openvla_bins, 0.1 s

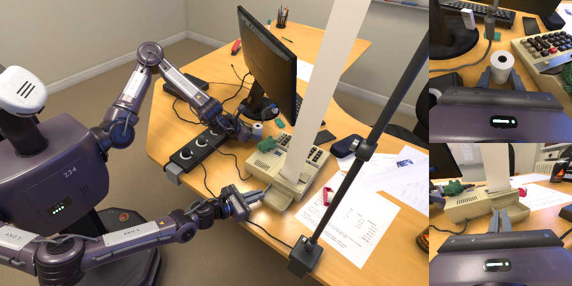R 149 168 844, 89 -21 42, 45 62 -65, 5. L 175 -40 1094, 76 14 63, 43 62 -66, 40. Camera 750, 1 -73 -69

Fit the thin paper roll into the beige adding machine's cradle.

128 128 128 128 128 128 17 128 128 128 128 128 128 77
